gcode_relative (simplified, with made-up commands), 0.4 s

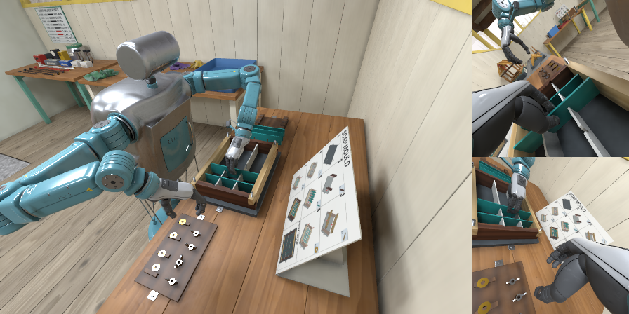R 424 -345 172, 0 0 -100, 82 57 0, 52, tips 15 13 124, 21 80 125, 4 80 125. L 439 -47 72, -1 -12 -99, 2 99 -12, 0, tips 15 -39 124, 20 -53 125, 5 -53 125. Base. Camera 726 -631 660, -33 71 -63, 93 37 -7

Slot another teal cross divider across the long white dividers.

T1 G91 G1 X0.0 Y0.0 Z0.0 A0.0 B0.0 C0.0 S51.9
T2 G91 G1 X0.4 Y0.0 Z-13.1
T2 M100 (thumb) 0.9 0.9 0.9
